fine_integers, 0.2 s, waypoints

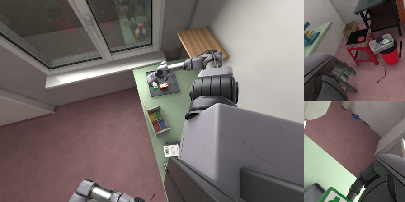R 300 -512 105, -1 -4 -100, 82 57 -4, 37, tips 24 -7 124, 21 48 121, 5 40 64, -11 40 66, -27 37 59. L 383 390 70, 8 3 -100, 92 -39 6, 96, tips 15 12 123, 26 -105 124, 5 -106 125, -16 -106 122, -40 -102 103. Base. Head -74 69. Camera 175 -54 924, 10 -35 -93, -96 -27 0
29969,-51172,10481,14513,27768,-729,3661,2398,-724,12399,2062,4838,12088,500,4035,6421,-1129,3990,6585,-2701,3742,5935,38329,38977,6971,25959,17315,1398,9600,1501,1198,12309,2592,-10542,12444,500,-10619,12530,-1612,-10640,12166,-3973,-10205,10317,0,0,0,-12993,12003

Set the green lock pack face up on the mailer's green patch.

28541,-47465,11703,14049,27203,-885,2160,2392,806,12621,1954,3754,11483,500,4043,6424,-1149,3988,6576,-2732,3751,5894,38281,39042,7001,25967,17320,1414,9600,1500,1195,12310,2591,-10540,12445,500,-10616,12531,-1612,-10642,12165,-3973,-10204,10317,21,-3,2,-12985,12002
